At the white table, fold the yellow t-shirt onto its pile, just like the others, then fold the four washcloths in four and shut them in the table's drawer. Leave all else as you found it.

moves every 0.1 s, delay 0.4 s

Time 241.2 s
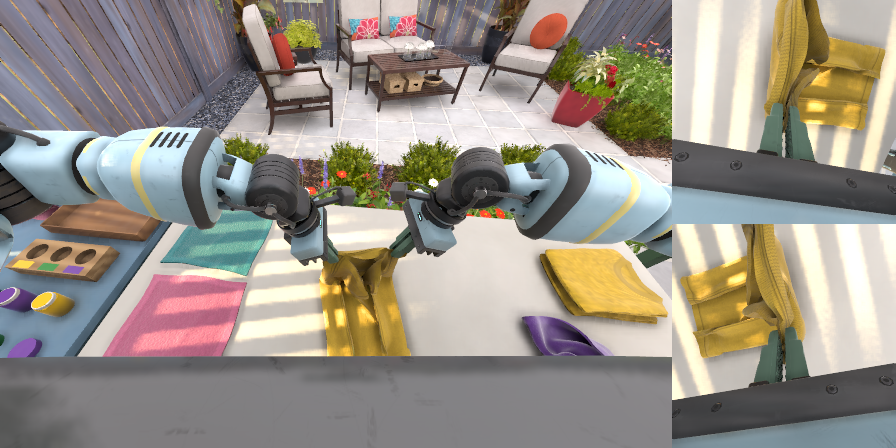C551 R531607312463593498494499600006e622552279 L497606309538593503506501400005e403539297 E500552

R502518476502499501500 L501518476502500500500
R502518476502500500500 L501518476
R501518476 L502518477501500500500
R501518478501500500500 L502517478502500500500
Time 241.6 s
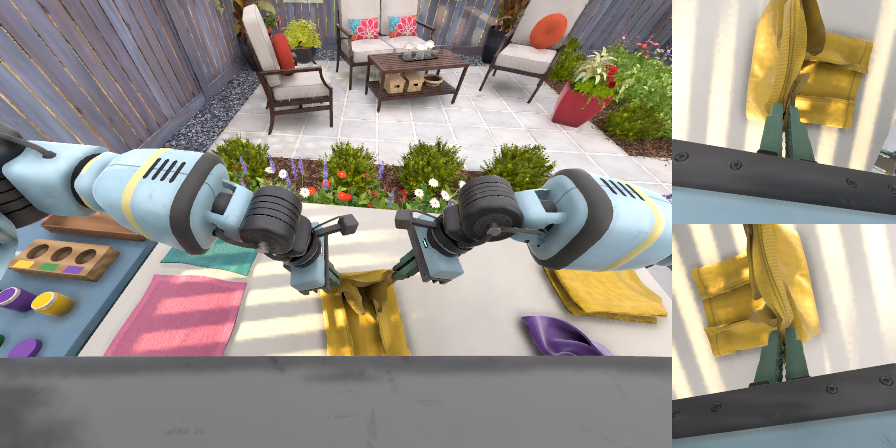C551 R532612301463593500494498600006e625556275 L498612299538593505506503400005e404541298 E500552

R502518479501500500500e504507492 L501517478e509516502
R502518479501500500500 L502518478501500500500e510517502
R501519480502500500500 L502520479501500500500e510520501
R502520480 L501520480
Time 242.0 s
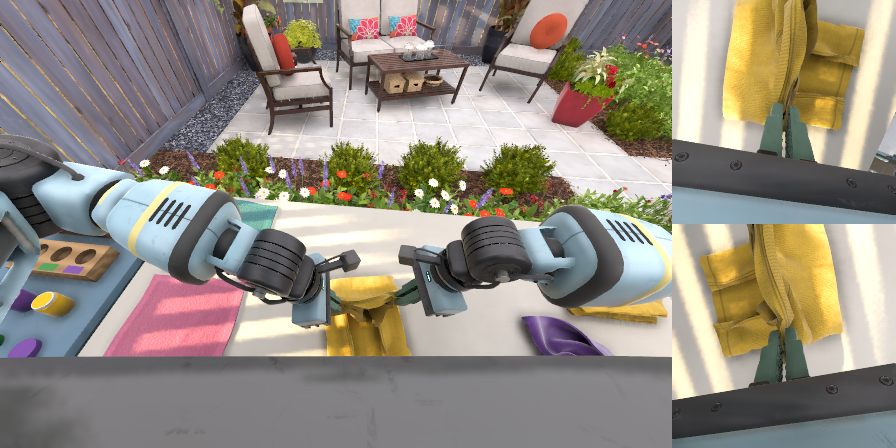C551 R533620290462593502494495600006e628560271 L499620288538592507506505400005e407548299 E500552

R502521480501500500500 L501520481501500500500
R501521482 L501520482
R501517486501500501500 L501517485501500500500
R501512490 L501513490
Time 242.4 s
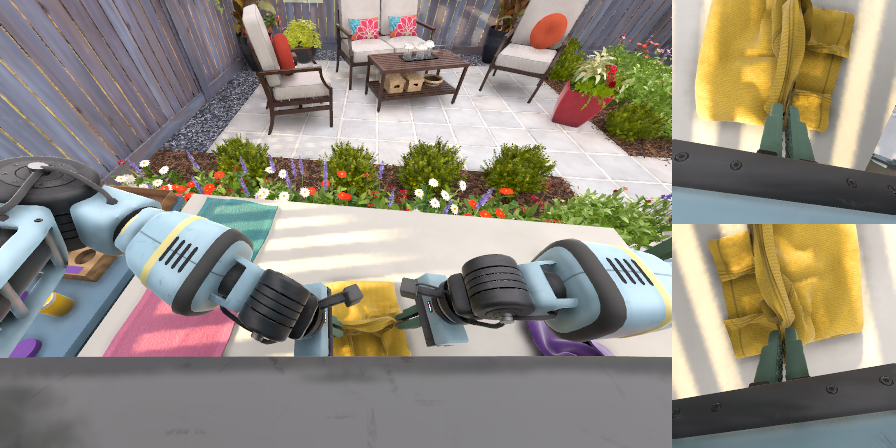C551 R533628281463593504494493600006e629564267 L500628279537592509506507400005e411557299 E500552

R501507495 L501507495
hold
R500500500
hold
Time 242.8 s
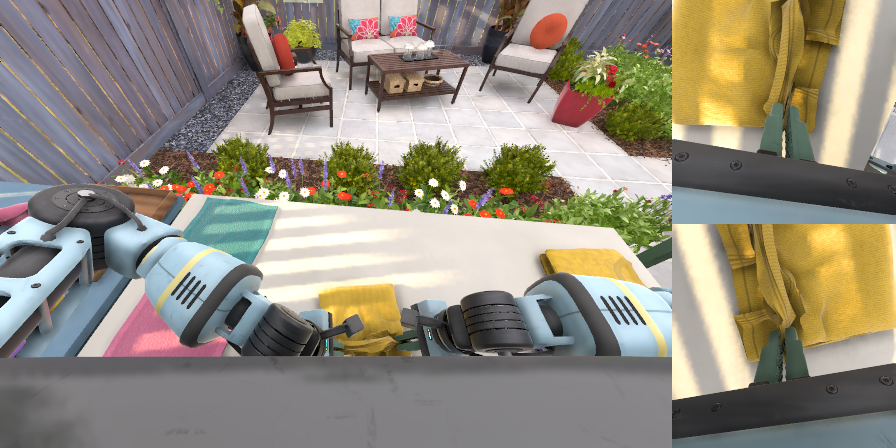C551 R534637274462592505494492599006e630569263 L500636272537592510506508401005e413566298 E500552

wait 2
R500503500 L500503500
R500507499499500499509 L500506499499500500509
R500507498498500499500 L500507498498500500500
R500505498497500500510 L500505498498500500510
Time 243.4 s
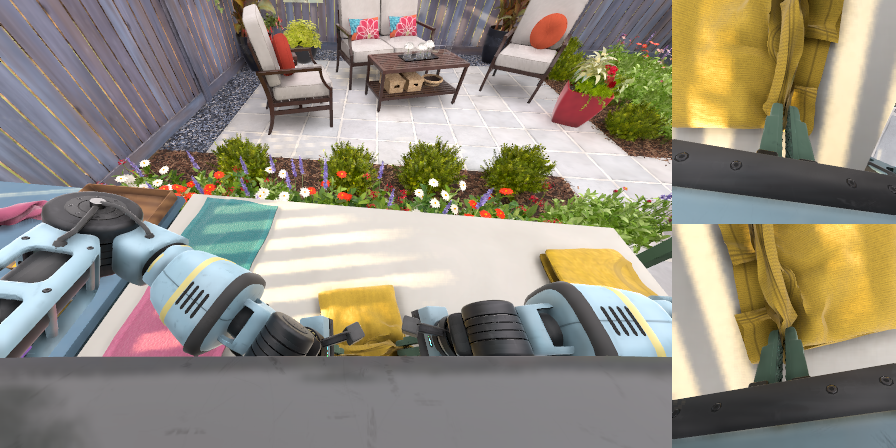C551 R534638273462592505494492599006e630569263 L501637271537592510506508401005e413567298 E500552

R500503498497500500500 L500503497497500500500e500498500
R500501497496500500510 L500501497496500500509e500496501
R500500496496500500500 L500500497496500500500
R501500495496500500500 L500500495496500500500
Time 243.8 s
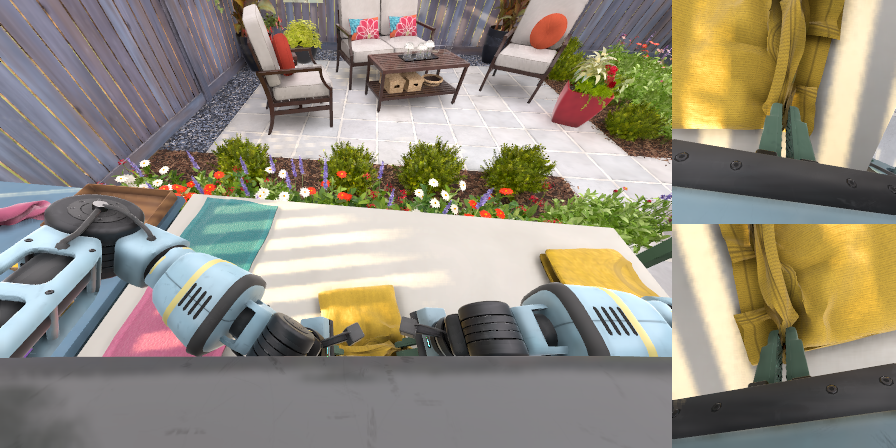C551 R534640273462593504494494600013e629571263 L501639270537592508506506400013e413568297 E500552

R501500491496500499500 L501500491496500500500
R501501486496500499504 L501500486496500499505
R501501481496500500500 L501501481496500499500
R501501480496500500503e502500496 L501501480496500500503
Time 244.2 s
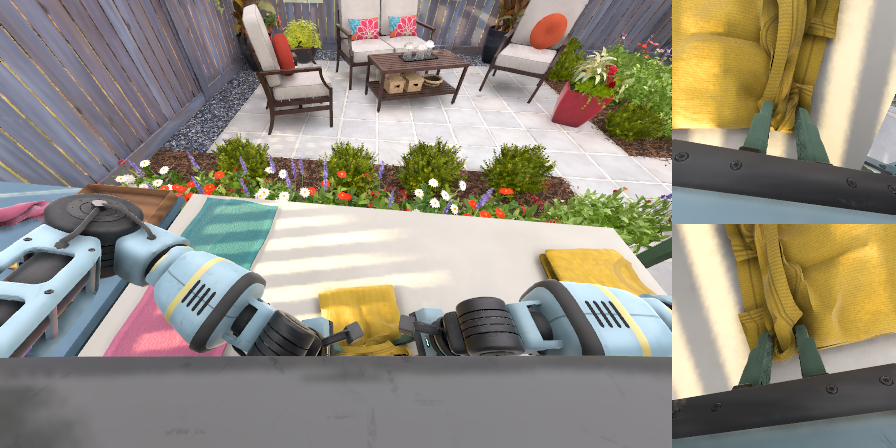C551 R534641271462593498494499600026e629570264 L501640269537593503506501400026e413567297 E500552

R501501484496500500500e501499499 L501500483496500500500
R501500490496500500510 L501499489496500500510
R501496494496500500500 L500497495495500500500
R500491497495500499510 L500492498495500500509e498490503
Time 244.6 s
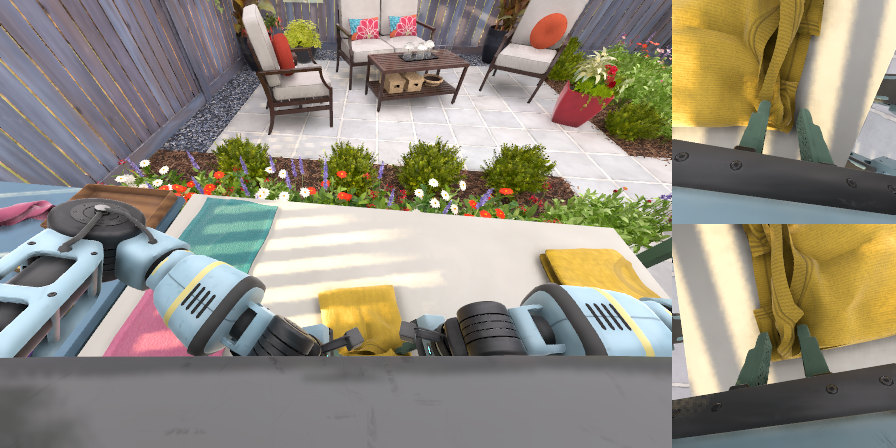C551 R535641265463593493494505600034e629571262 L501640263538592498506495400034e414571296 E500552

R500487499495500499500 L499487499495500500500e497486504
R500484500495500500504 L498484499495500500505e496485504
R500485500496500500500 L498485499496500499500
R500489500497500500500 L499488500497500499500
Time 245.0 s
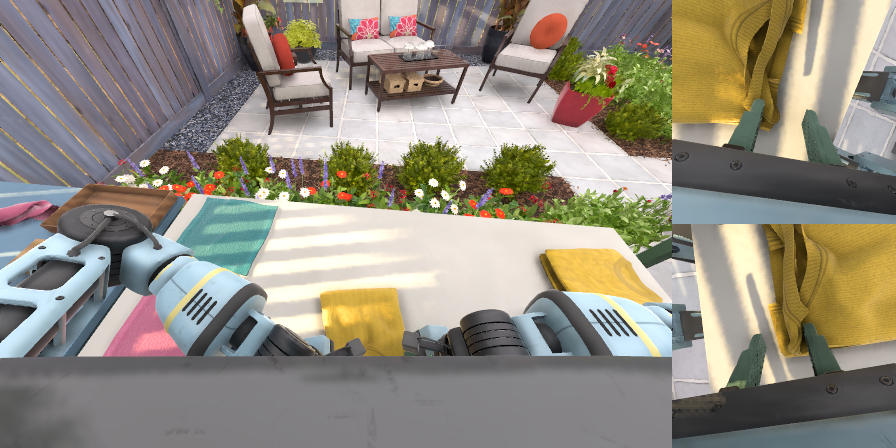C551 R535640261463592487494511599050e630570263 L501639258538592492507488401050e414570297 E500552

R500494499498500500500 L499494500
R500498500
hold
L500500500
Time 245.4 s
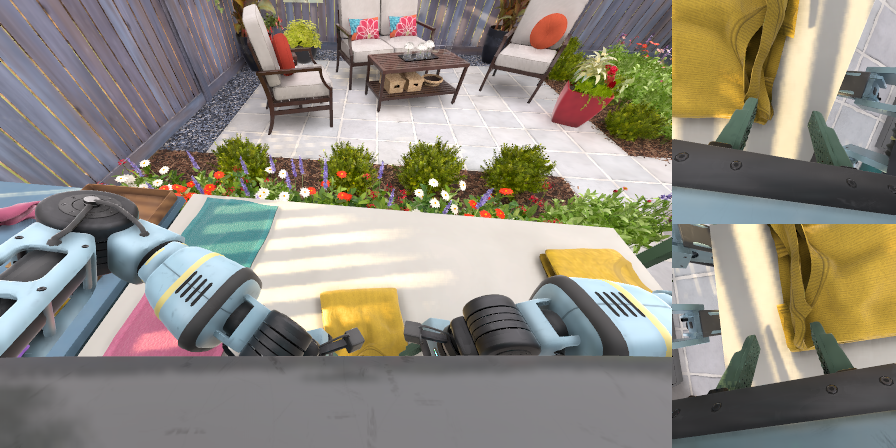C551 R535633260464591481494518598058e630567264 L501633258539591486507482402058e411565298 E500552

hold
B499499500
B491496500
B478489500
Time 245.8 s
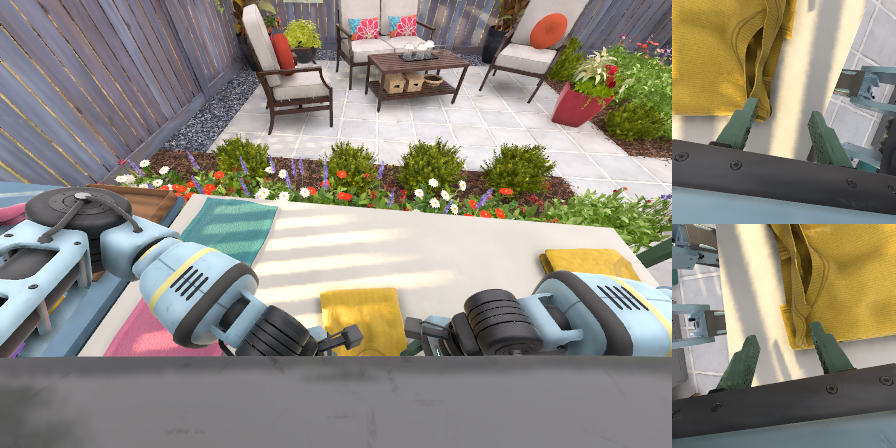C551 R535632260464591480494519598058e630566264 L501632258539591485507481402058e411564298 E500552

B468484500
B465483499
B473487499
B487493500
hold
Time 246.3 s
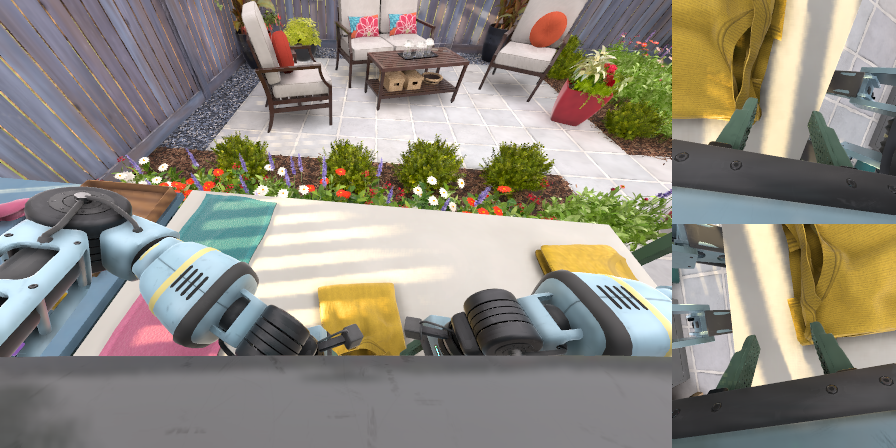C552 R535632260464591480494519598058e630566264 L501632258539591485506481402058e412564297 E500552

hold
hold
hold
hold
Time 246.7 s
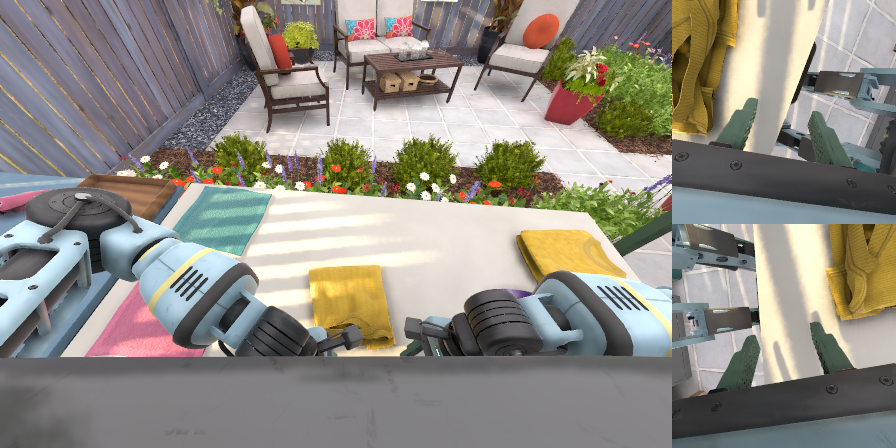C551 R535632261463591480494519598058e630567265 L501632258539591485507481402058e411564298 E500551

R500500500
hold
hold
hold
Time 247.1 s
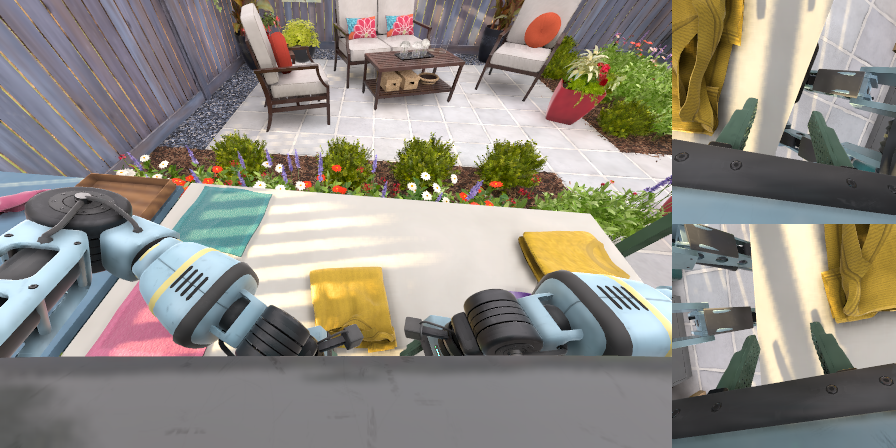C551 R535632261463591480494519598058e630567265 L501632258539591485507481402058e411564298 E500551

R495499507502500500496 L497499507502500500496
R489497515504500500500 L493497515504500500500
R485496522507500500500 L489497523507500501496
R483497527509500501496 L488497528509500501496
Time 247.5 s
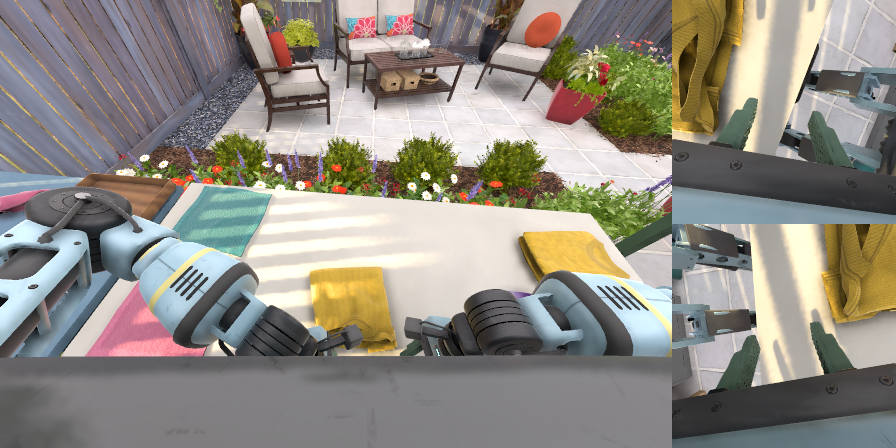C551 R535632260464591480494519598058e630566264 L501632258539591485507481402058e411564298 E500552

R484498528509500501500 L490498528509500501496e489486499
R487499527509500500496 L493500528509500501496e493487500
R492501525506500500500 L497502526506500501496
R495504523503500500496 L499504524503500500496
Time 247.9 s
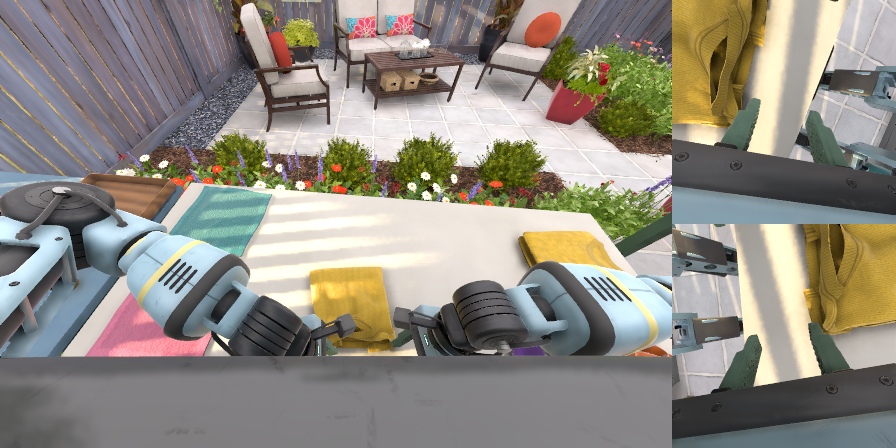C551 R529631269463592489494510599050e625568270 L497630267538592494507490401050e406560297 E500552

R497507518 L500507517501500500496
R498509511501500500496 L500510511501500500496
R499511504 L501511504500500500496
R500512500500500501496e499502500 L501511500500500500496
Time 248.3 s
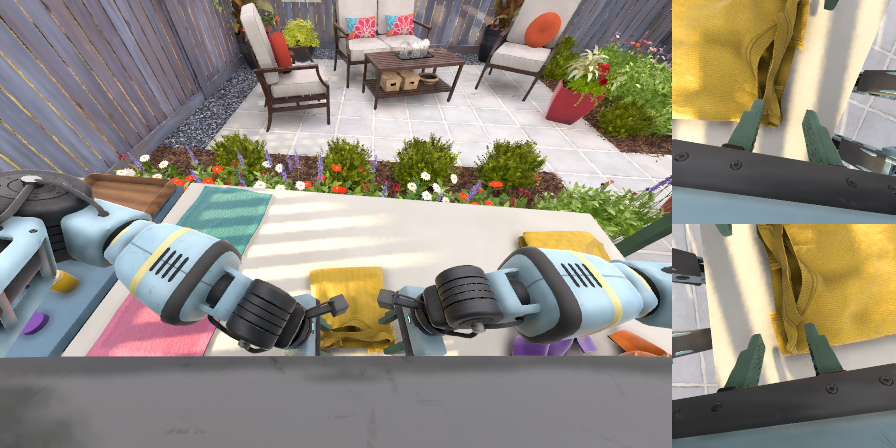C551 R525632280463593497494501600042e621569275 L495631278537593502507499400042e404556297 E500552

R500512499e499502500 L500512500500500500496
R500511501500500500496e499505499 L500512500500500500496
R500510500e498505499 L500510500500500500496
R500508500500500500496 L500508500500500500496
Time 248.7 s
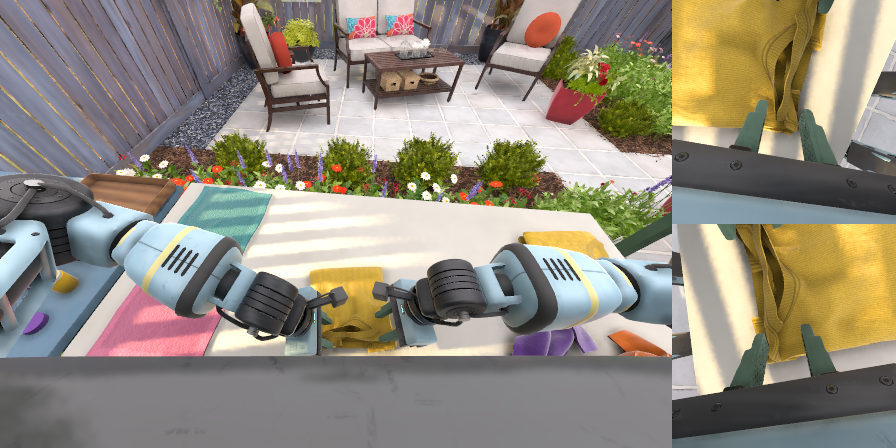C551 R524636283463593497493500600034e620570276 L495636281537593502506500400034e404558296 E500552

R500505500 L500504500500500500496
R500502500500500500496 L500502499500500500496
L500500500500500500496
R500500500500500500496 L500500500500500500496
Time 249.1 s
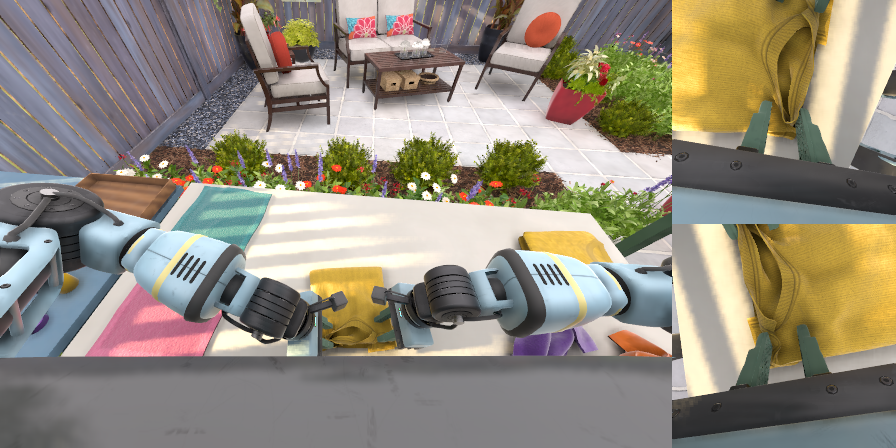C551 R524641283463593497493500600026e619572275 L495640281537593502506500400026e404561296 E500552

L500500500500500500496
R500500500500500500496 L500500500500500500496
L500500500500500500496
R501500500500500500496 L500500500500500500496
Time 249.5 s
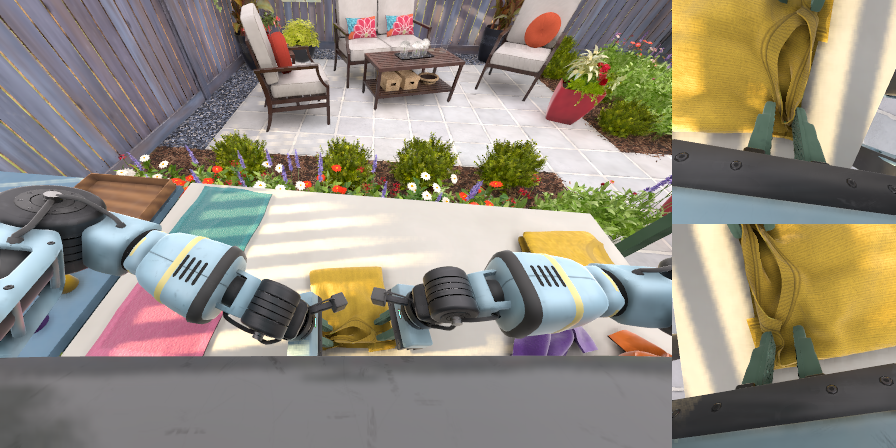C551 R524641283463593497493500600018e619572275 L494641281537593502506500400018e404562296 E500552

L500500500500500500497
R500500500500500500497 L500500500500500500497
hold
R500500501500500500497 L500500500500500500497
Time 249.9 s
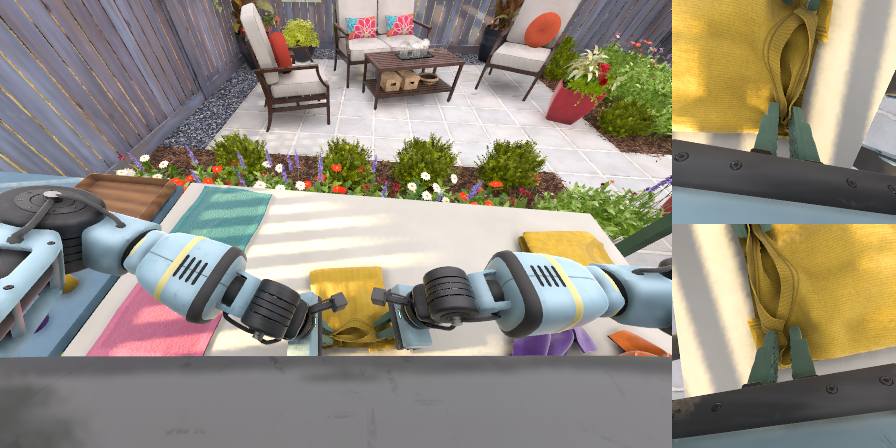C551 R524641283463593497493500600010e619572275 L494641281537593502506500400010e404562296 E500552

hold
R500500500
hold
hold
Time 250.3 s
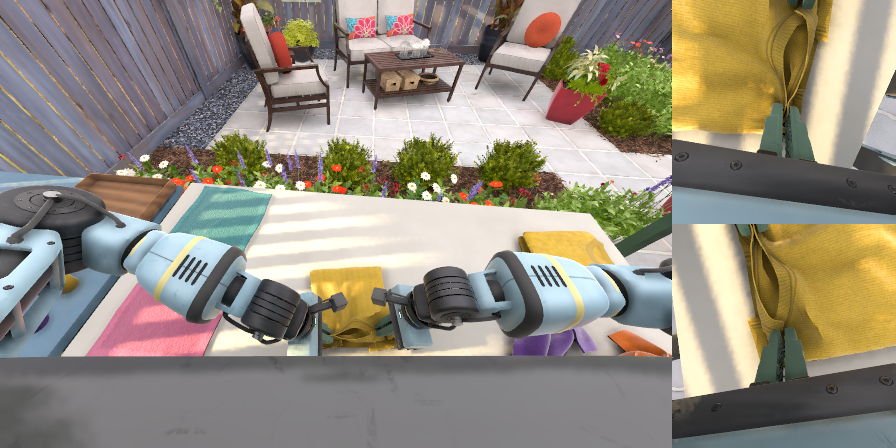C551 R524641283463593497493500600000e619572275 L494641281537593502506500400003e404562296 E500552

L500500500500500500505
hold
R500500500500500500528 L500500500500500500525
R500500499501500500500 L500500499501500500500
R500499496503500500538 L500500496503500500521
R501499492504500500500 L501500493504500500500
R501500490505500500500 L501499490505500500500e505506500
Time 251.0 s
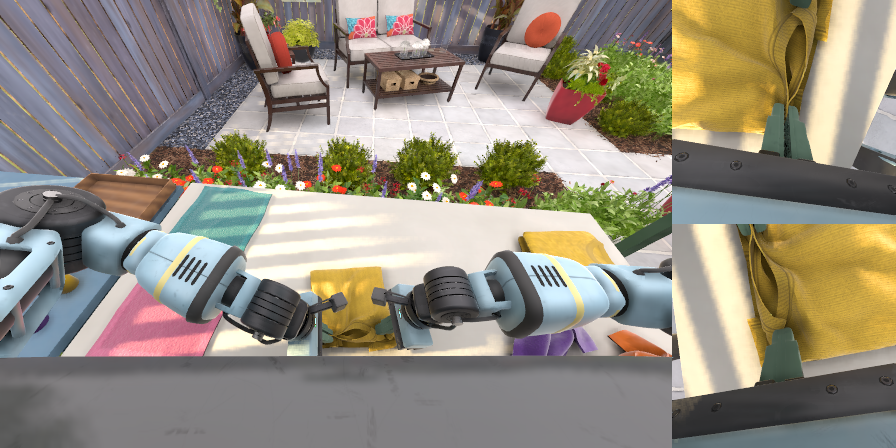C551 R524641283463593497493500600000e619572275 L494640281537593502506500400010e404562296 E500552

R501500489504500500500 L501499489504500500500
R500500488 L501499488
R500500487 L501500487
R501500487 L501500487
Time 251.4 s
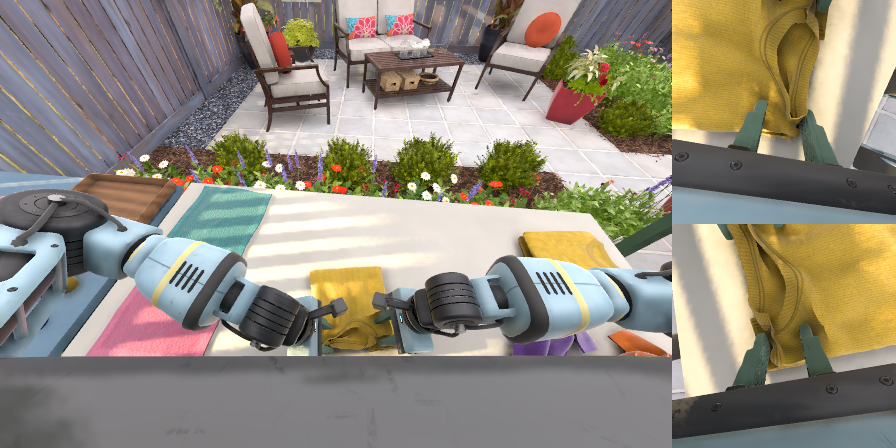C551 R525641281463593501493496600038e620573273 L495640279537593506506504400038e405564296 E500552

R501501487499500501500 L501501487499500500500
R501502488498500500500 L500502488
R501502488497500500500 L500502489498500500500
R501503489497500500500 L501503489496500500500e502503500
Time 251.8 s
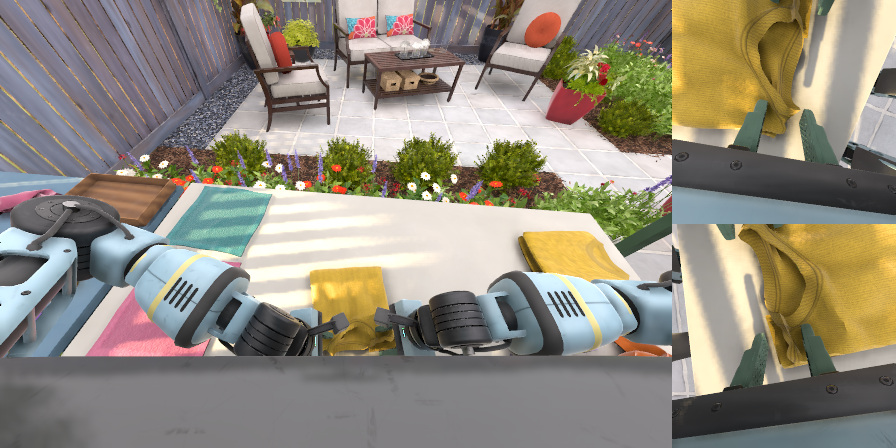C551 R525641276463593504493493600038e621575271 L495640274537592509506507400038e407567295 E500552

R501504489496500500500 L501503488495500500500e502502500
R501503489494500499500 L501503488494500499500e500502500
R500501489492500499500 L500501489492500499500
R500500490490500499509 L500500491490500500509
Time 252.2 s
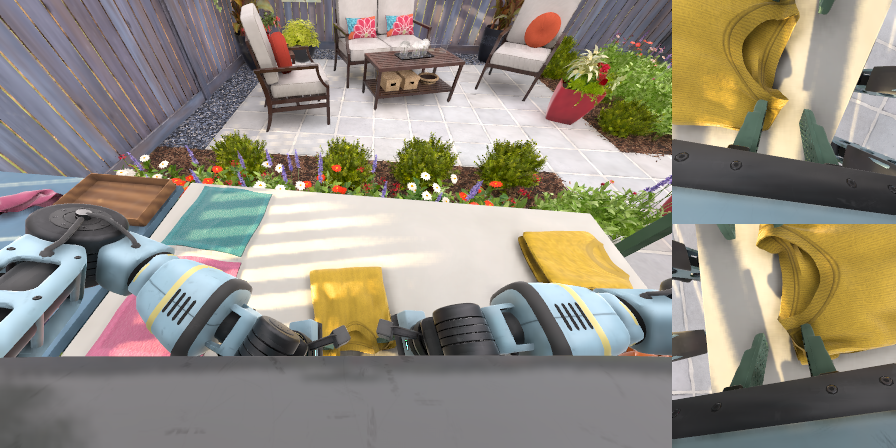C551 R525642270462593501493496600038e622577269 L495641268537593506506504400038e407570295 E500552

R500496493491500500500e499493506 L500496494491500500500
R501492497493500500511e500491506 L500493497493500500516
R501486500494500499500e500489506 L499486500494500500500
R501480502495500499504 L499480503495500499504
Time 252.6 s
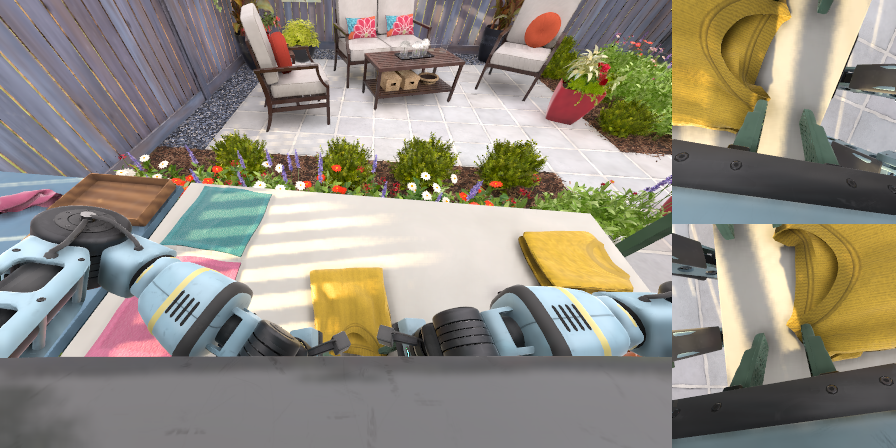C551 R526642265463593492494506600038e621577270 L496642263538592497507494400038e407569295 E500552

R500479504496499500500 L499479504496500499500
R501483504496499500500 L498483504497500500500
R501490503 L499489503498501500500
R500496502
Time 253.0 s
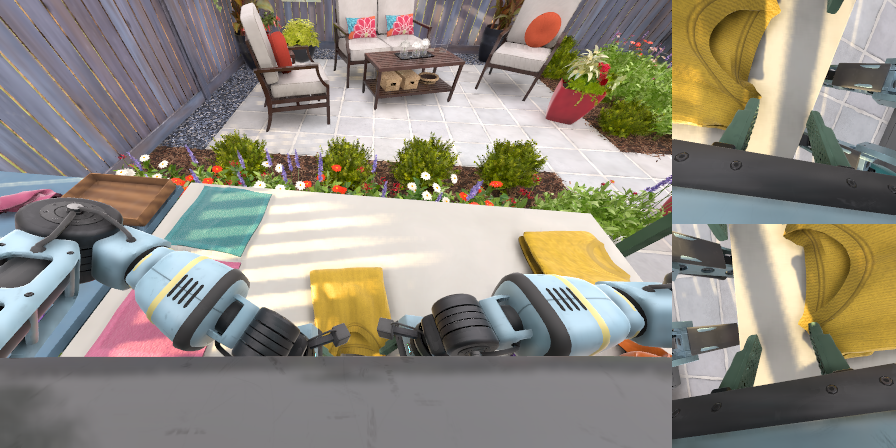C551 R526638264464592482494517598058e621572273 L496637263538592487507483402058e405564296 E500552

hold
hold
hold
hold
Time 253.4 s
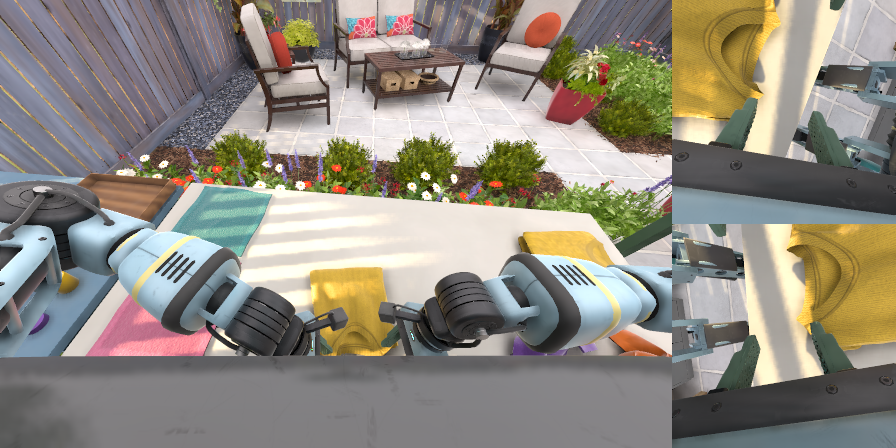C551 R526632266464591478493521598058e622569274 L495631264539591483506479402058e404559296 E500552

R501502506503500500500 L498501506503500500500
R502503512506500500503 L496503512506499501503
R503506517510501501500 L495506518510499501500e498498500
R503509519512501501500 L495510520512500501500
R502512515512500501500 L497512516512500500500
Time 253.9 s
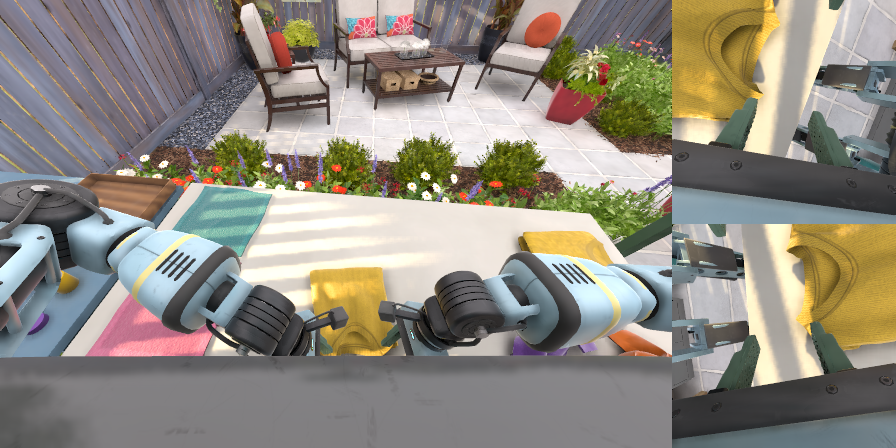C551 R526632267464591480493519598058e622569274 L495631265539591485506481402058e403559296 E500552

R501514511511500501500 L498514511511500500500
R500515507509500501500 L499515506509500500500
R500515504507500500500 L500515504507500501500
R500513502 L500513502
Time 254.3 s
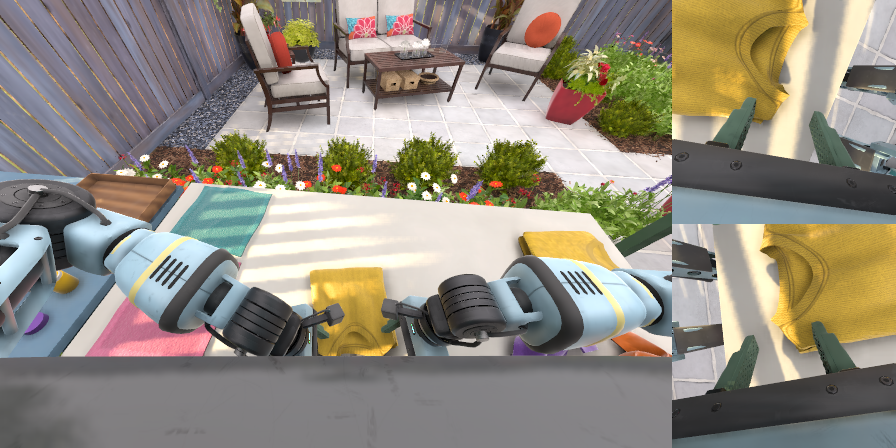C551 R527636274463593495493503600061e623570272 L493635272538593500507497400061e403561295 E500552

R500511501501500500500 L500510500e502505499
R500508500 L500507500e501502500
R500504500 L500504500e500502500
Le500502500
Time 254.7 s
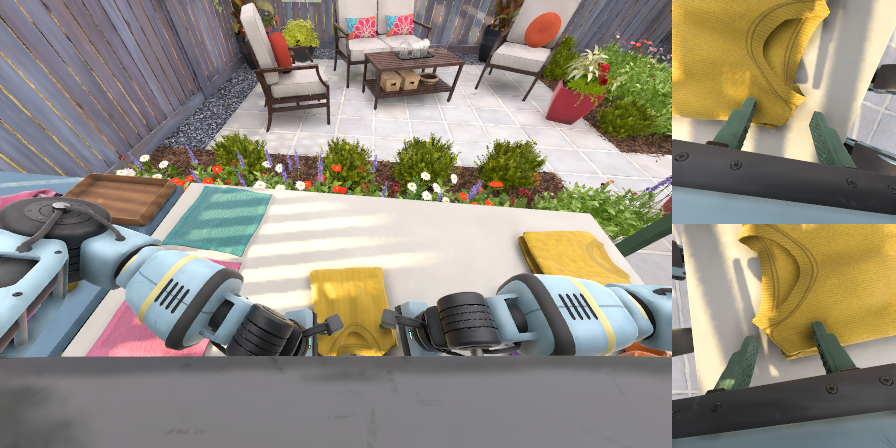C551 R527642276463593504493493600061e623574269 L492641274537593509506507400061e404567294 E500552

R500502500 L500501500
hold
hold
hold
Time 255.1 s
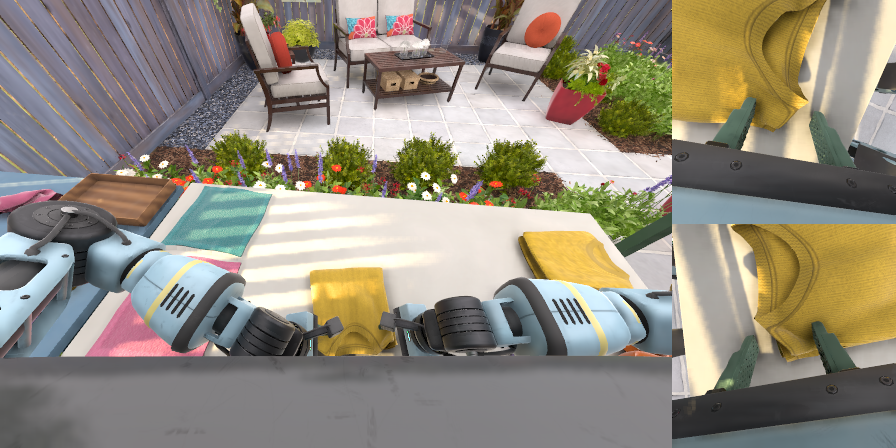C551 R527644276462593504493492599061e623575269 L492643274537593509506507400061e404567294 E500552

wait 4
R500502501499500500495e499497503 L500502502500500500495
R500503503 L500503504
R500503505499500500494 L500503504499500500495
R500503504499500500494 L499502505
R500503504 L499502504500500500495
R500503503499500499494 L500503504
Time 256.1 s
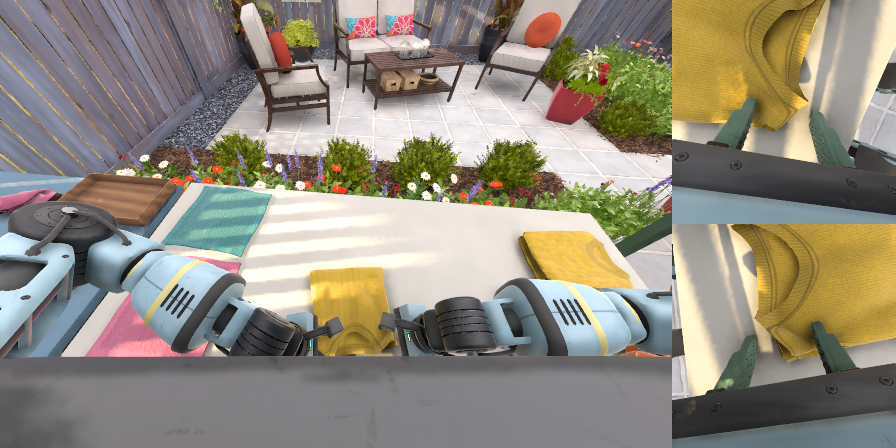C551 R527644277462592505493492599056e623575270 L493644275537593509506507400056e404567294 E500552

R500504504 L500503503499500500494
R500504503499500500494 L500502504
R500504503 L499503503499500500495
R500504503499501500494 L499503504
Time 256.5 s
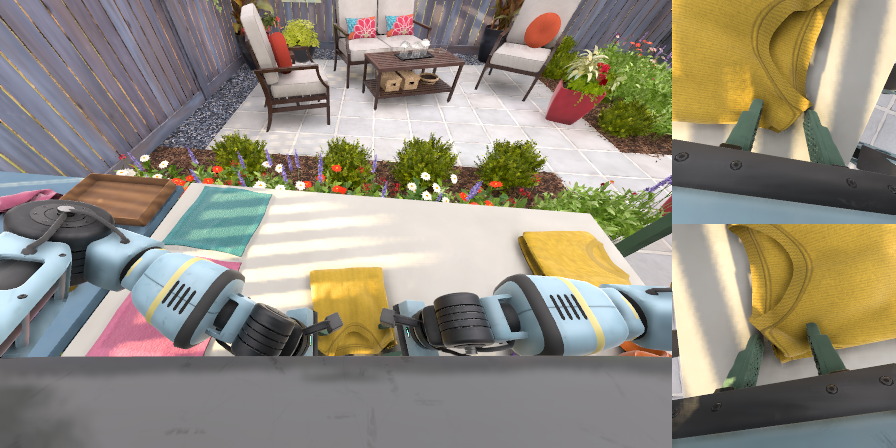C551 R527644278462592505493492599044e622574270 L492644276537592509506508400046e404567294 E500552

R500504503 L500503503499500500495
R500504502498500499494 L500503504
R500505503 L499504503500500501495
R500505503499500500494 L499504504
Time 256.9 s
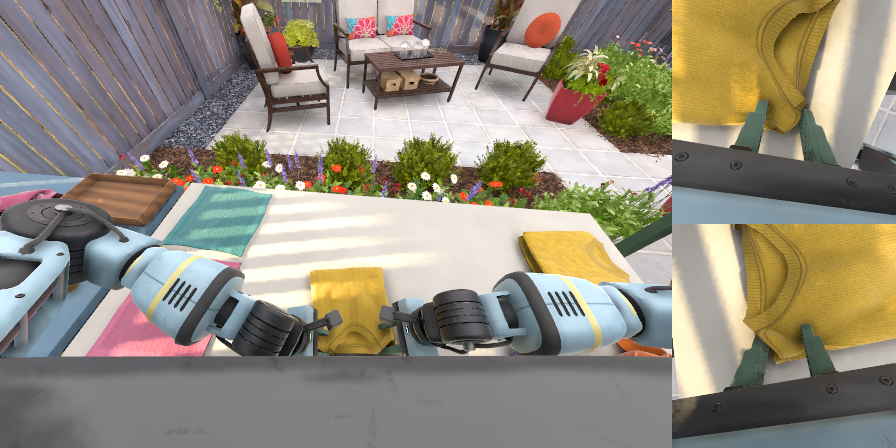C551 R527644280462592505493492599033e622574271 L492644278537592509506507400035e403566294 E500552

R500505503499500500500 L500504503499500500495
R500505502498500499494 L500504504
R500505504 L499504504499499500494
R500505503499500500494 L499504505
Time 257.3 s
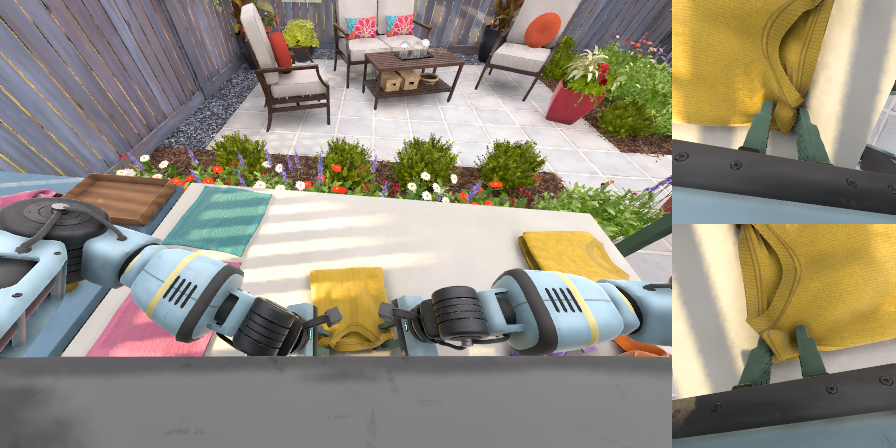C551 R527644281462592505493492599023e622574271 L492644279537592509506508400026e403566294 E500552

R500505503 L499505503499500501494
R501506501499501499495
L499505501500500501496
R500506500499500499496
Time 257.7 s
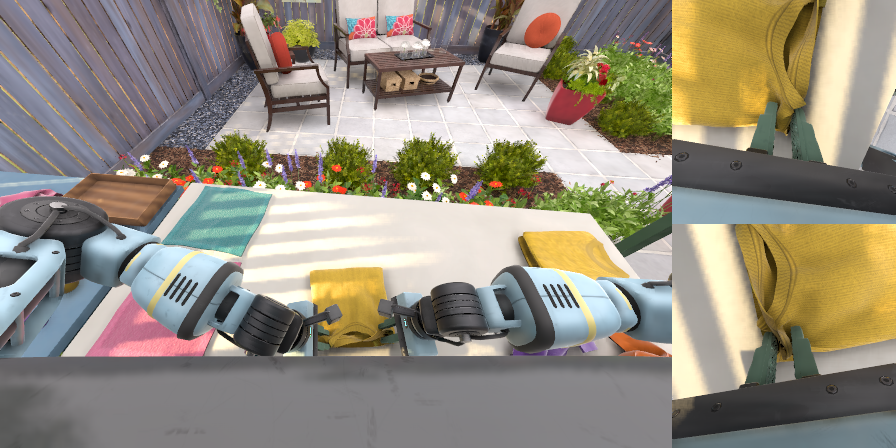C551 R527644282462592504493492599014e622574272 L492643280538592509507507400016e403565294 E500552

L500505501500500500497
hold
L499505501499499501497
R501506500499500500497
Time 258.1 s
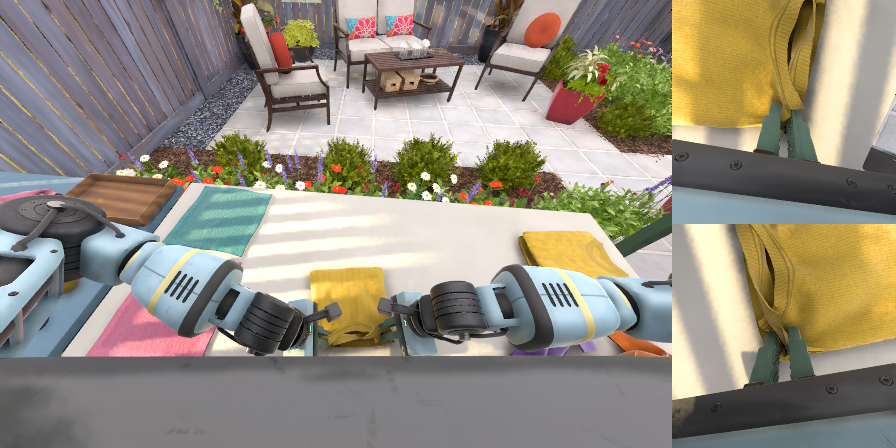C551 R527644283462592505493492599011e622574272 L492643281537592509506507400009e403565295 E500552

hold
R500506500499501500497
hold
R501506500498500499497 L499505501500500500504
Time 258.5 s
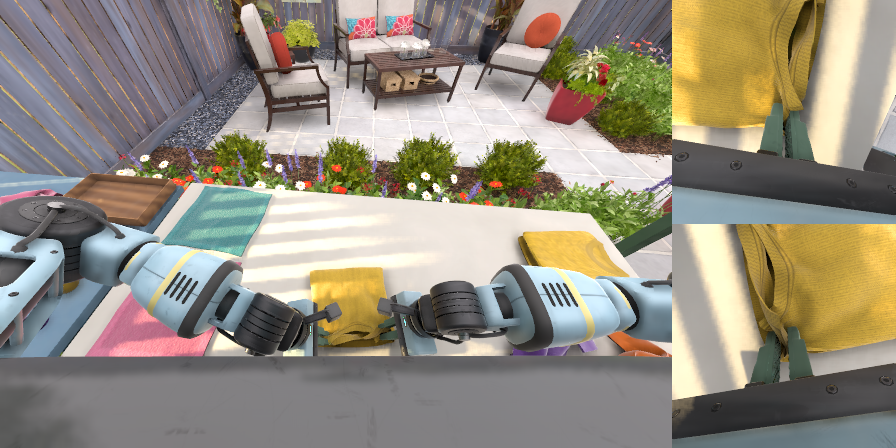C551 R527644283462592505493492599010e622574272 L492643281537592509507507400005e403565294 E500552

Le502499501
hold
L499505501499500501500
hold
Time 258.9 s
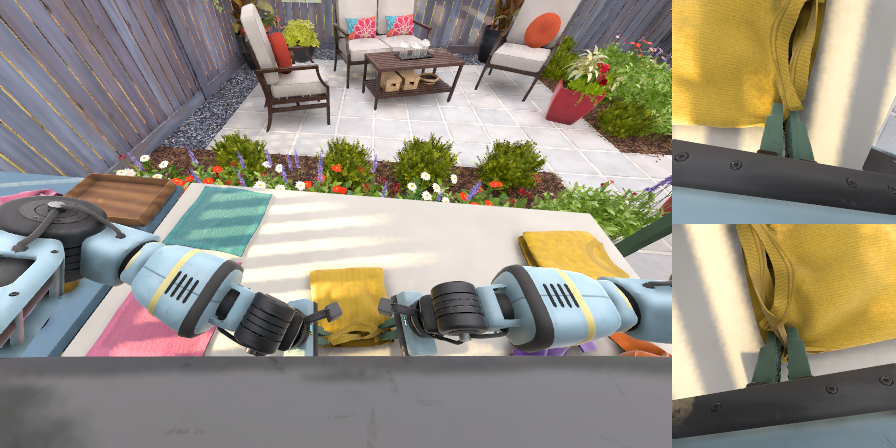C551 R527644283461592505493492599008e622574272 L492643281537592509507507400005e402565294 E500552

hold
R500502500 L499502501
R500499500500501499500 L499498501500500501500
R500494501501501500497 L499493501501500501500
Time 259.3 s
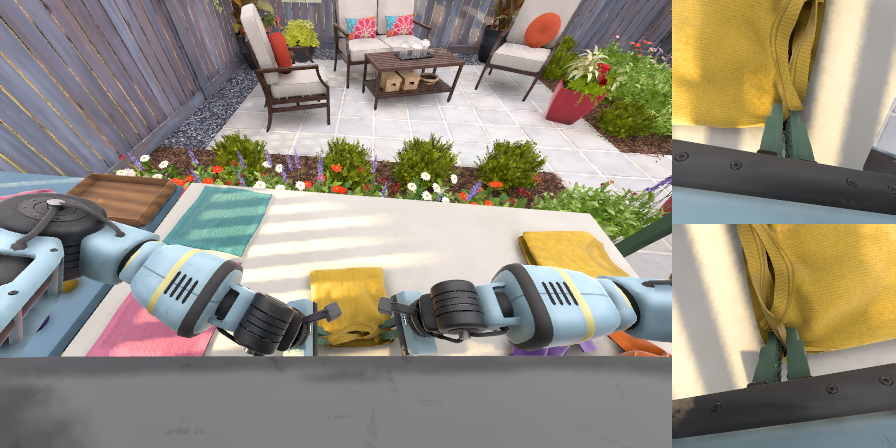C551 R527644283462592504493492599008e622573272 L492643281538592509506507400005e403564295 E500552

R500488501 L499487501
R500485501501500500504 L500484501502500500500
R500485501502500500500 L500485501503500500500
R500485501503500500500 L500486502503500500500
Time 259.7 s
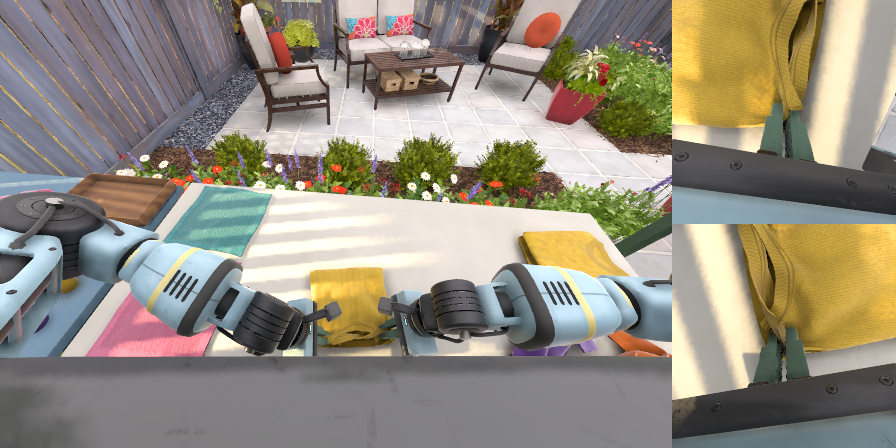C551 R527643282462592505493492599006e622573271 L492642281537592509506507400005e403563295 E500552

R500485502503500500500e502491502 L500485503503500500500
R500488502502500500500 L500488502
R500492502502500500500 L500492501501500500500
L500496501501500500500
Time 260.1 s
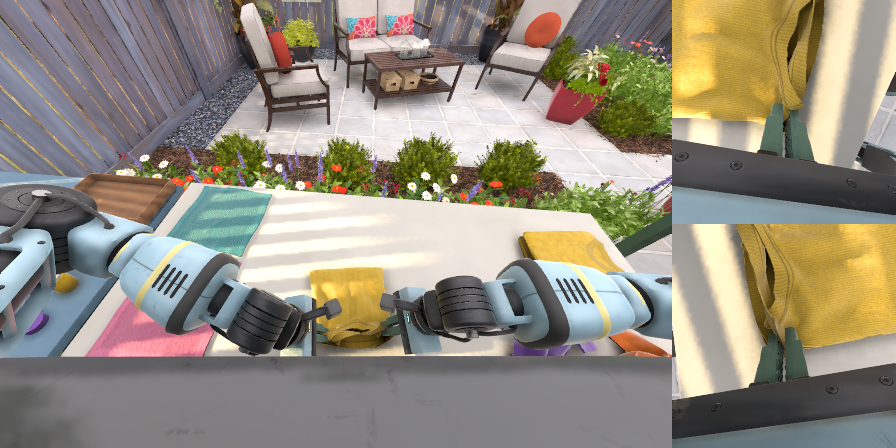C551 R527636283462592507494489599005e623570272 L492636281537592512506511401005e402559295 E500552

R500499500
hold
hold
hold
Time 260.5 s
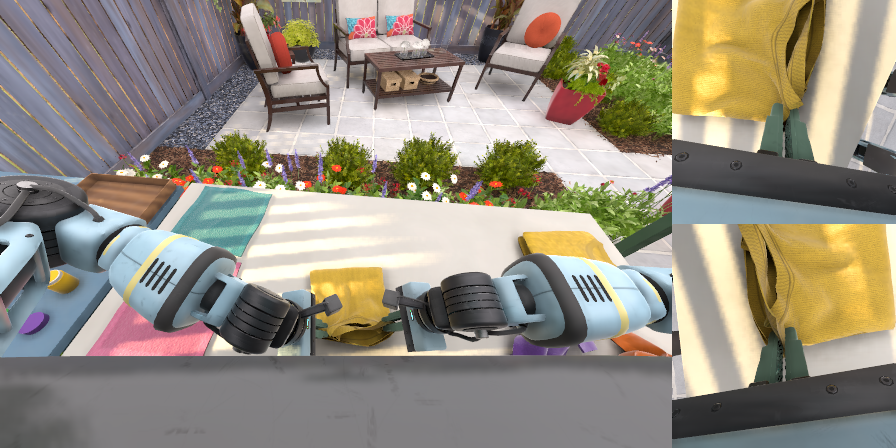C551 R527632284462592511494486599005e623568272 L492631282537592515506513401005e402557296 E500552

hold
R500494502501500500500 L500495502501500500500
R500488505503500500500 L499489504503500501500e501490503
R500481508504500500500 L499482508505500501500e501483504
R500477511505500501500 L499477510506500500500
R500475513506500501500 L499475512506500500500
